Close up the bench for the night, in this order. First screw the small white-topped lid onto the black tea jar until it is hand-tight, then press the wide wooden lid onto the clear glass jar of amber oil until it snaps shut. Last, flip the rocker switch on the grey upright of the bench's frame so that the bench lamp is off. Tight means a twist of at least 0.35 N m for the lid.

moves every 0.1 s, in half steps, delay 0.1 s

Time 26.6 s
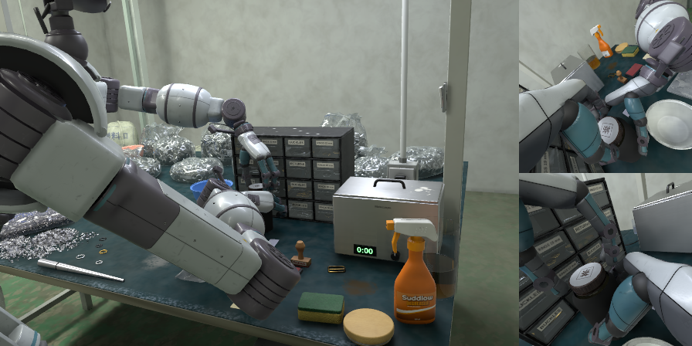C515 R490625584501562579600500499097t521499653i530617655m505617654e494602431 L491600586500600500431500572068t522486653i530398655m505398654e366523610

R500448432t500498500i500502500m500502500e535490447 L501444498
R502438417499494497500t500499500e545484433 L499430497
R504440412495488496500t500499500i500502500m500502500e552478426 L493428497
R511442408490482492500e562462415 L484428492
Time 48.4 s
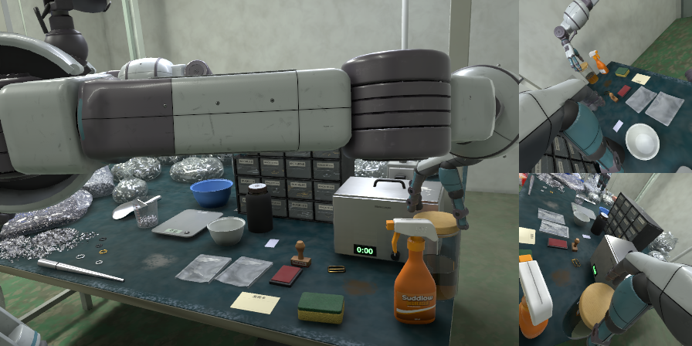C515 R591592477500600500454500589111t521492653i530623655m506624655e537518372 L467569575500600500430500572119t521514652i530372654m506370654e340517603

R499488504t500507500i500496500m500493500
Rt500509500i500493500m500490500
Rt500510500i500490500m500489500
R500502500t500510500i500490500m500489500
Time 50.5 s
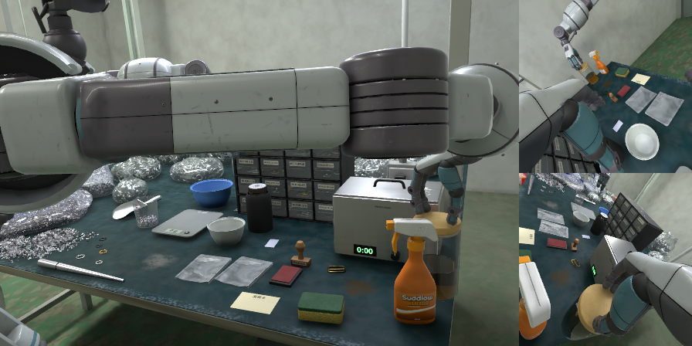C515 R591593478500600500454500589061t521516653i530597654m506598654e537518373 L467569575500600500430500572119t521514652i530372654m506370654e340517603

R501522498t500502500m499501500
R501526498
R501530498i500502500
R501532498
R501534498t500503500i501502501
hold
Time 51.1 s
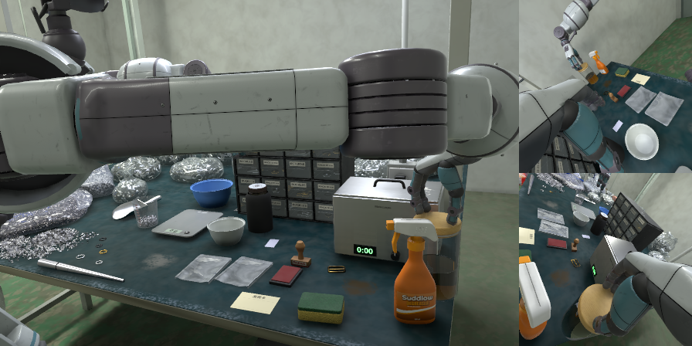C515 R591593478500600500455500589061t521516653i529597654m505598654e537518373 L466569575500600500430500572119t521514652i530372654m506370654e340517603

Rt501503500
Rt501504500
Rm501500500
R501530498
R501524498i501503500
R501514498t501504500
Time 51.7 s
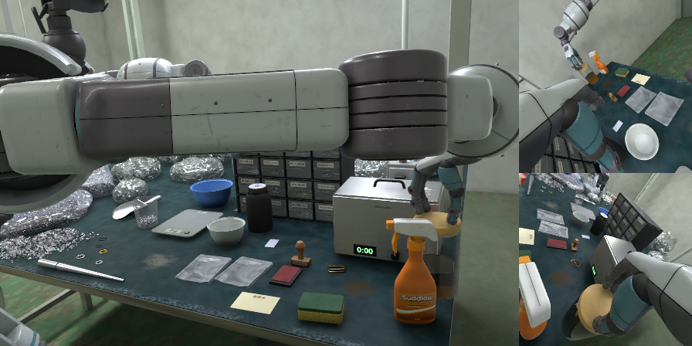C515 R591593478500600500455500589061t521517653i530598655m506599654e537519373 L466569575500600500430500572119t521514652i530372654m506370654e340517603

R500502500t501504500e499492497
R500492500
R497484501i500502501
R498484499t500495500i499503500m500503500
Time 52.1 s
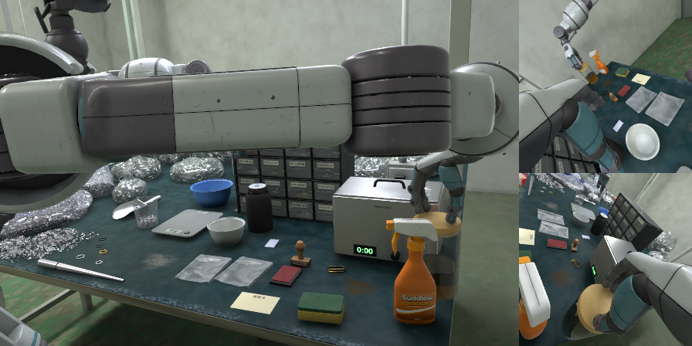C515 R591592478500600500454500589059t522520653i531600655m506599654e537517373 L467569575500600500430500572119t521514652i530372654m506370654e340517603

Rt499490500i499505500m500507500
Rt499487500i500508499m500510500
Rt500488500i500510500m500511500
Rt500488500i500511500m500511500
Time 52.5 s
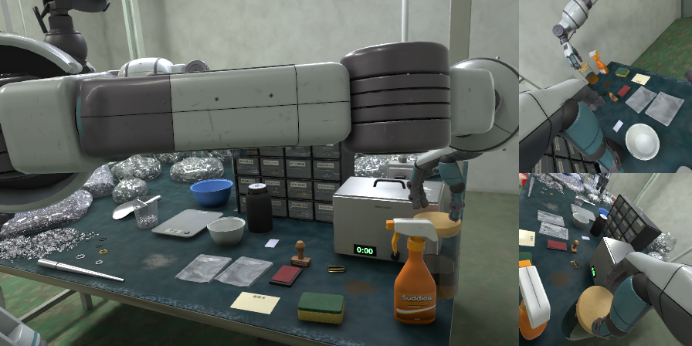C515 R591590478500600500454500589080t521508653i530609654m506609654e537517373 L467569575500600500430500572119t521514652i530372654m506370654e340517603

Rt500489500i500511500m500511500
Rt500489500i500510500m500510500
Ri500506500
hold
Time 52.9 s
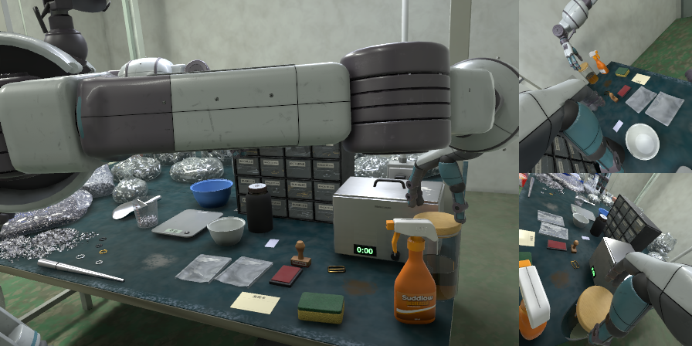C515 R591590478500600500454500589107t521494653i530622655m506621654e537517373 L467569575500600500430500572119t521514652i530372654m506370654e340517603

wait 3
R501504498t500502500i500499500m500499500
R502510494t500506501i500497501m500498500
R504522495t500501500i500499500m500499500
R503530497
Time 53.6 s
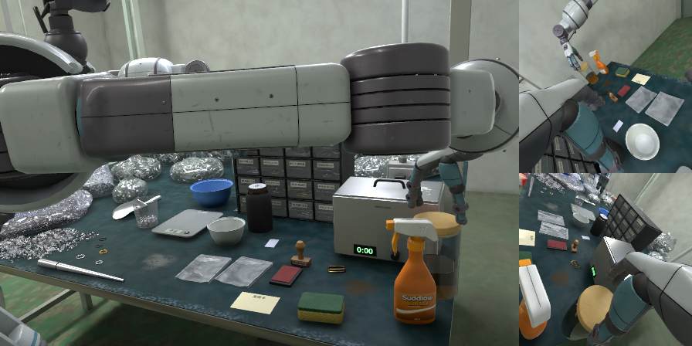C515 R592592477500600500454500589103t521497654i530621655m506621654e537518373 L467569575500600500430500572119t521514652i530372654m506370654e340517603

R500530500m500501500
R500522500
R500510500
hold
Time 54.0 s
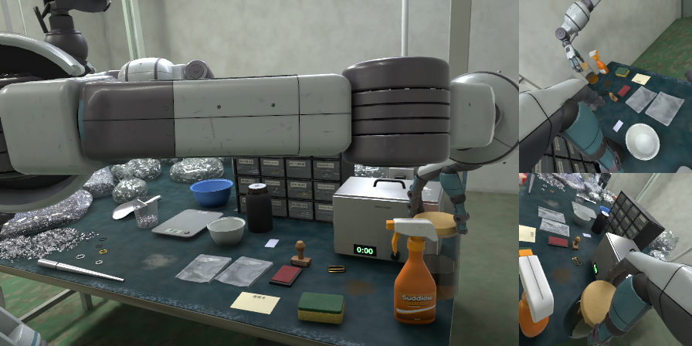C515 R592597477500600500454500589105t521495653i530621655m506621654e537521373 L467569575500600500430500572119t521514652i530372654m506370654e340517603

hold
Rt500503500i500497500m500496500
Rt500507500i500494500m500493500
Rt500510500i500491500m500490500
Rt500503500i500499500m500499500
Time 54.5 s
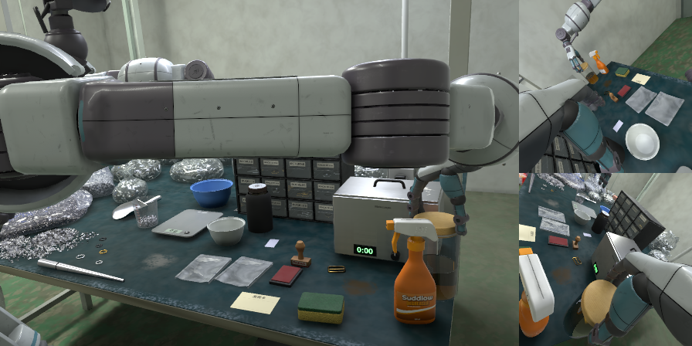C515 R592597477500600500454500589096t521500653i530617655m506616654e537521373 L467569575500600500430500572119t521514652i530372654m506370654e340517603

Rt500512501i500492501m500497500
Rt501527501i499484502m500493500
Rt502536499i499477501m500489500
hold
Rt502535498i499475500m500487499
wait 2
R500498500
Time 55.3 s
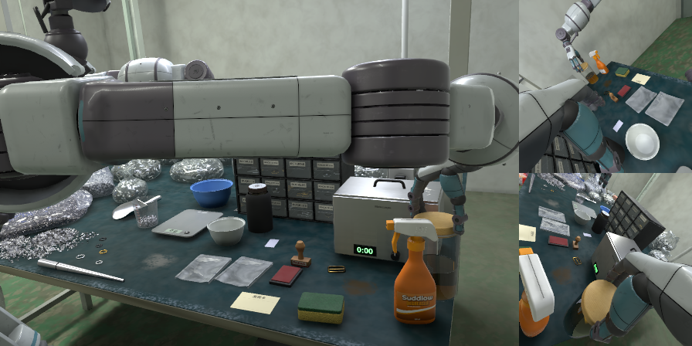C515 R592597477500600500454500589091t521503654i530615655m505614655e537521373 L467569575500600500430500572119t521514652i530372654m506370654e340517603

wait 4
R500496500
hold
hold
R500498500
R500500500t501527499i500482500m501491499e500492500
Rt500509501i500494501m500497500
Rt500499500i500501500m500501500
hold
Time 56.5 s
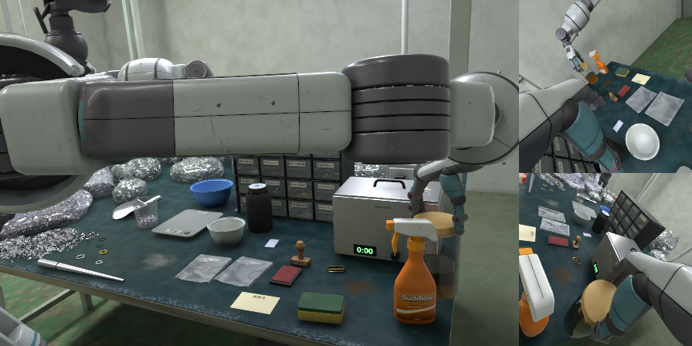C515 R592597477500600500454500589093t521502654i530616655m505615655e537519373 L467569575500600500430500572119t521514652i530372654m506370654e340517603

Ri500501500m500501500
Rt500499500m500501500
Rt500498500i500503500m500503500
Rt500494500i500506500m500507500
Rm500506500
Rt500496500i500502500m500503500
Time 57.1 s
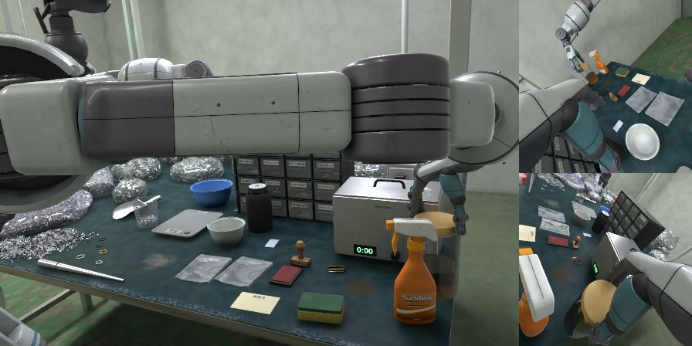C515 R592597477500600500454500589106t521496654i530623655m505622655e537520373 L467569575500600500430500572119t521514652i530372654m506370654e340517603

R500498500i500499500
R500486500
R499470502
R499440504501502496500
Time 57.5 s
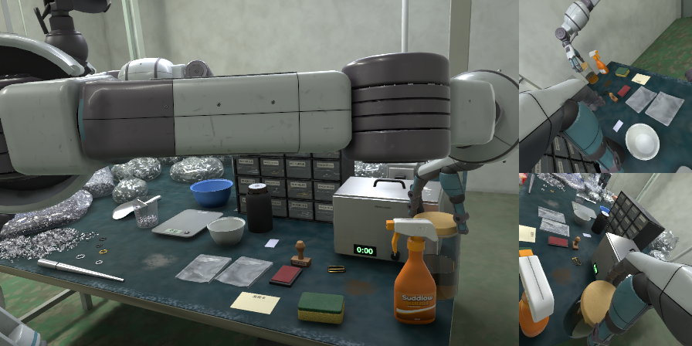C515 R592594477500600500454500589108t521494654i530622655m505622655e537518373 L467569575500600500430500572119t521514652i530372654m506370654e340517603

R498416510503504493500e494452481
R499400525506510485500e493438478
R496404544508514479500e493434485
R497418565510516474500
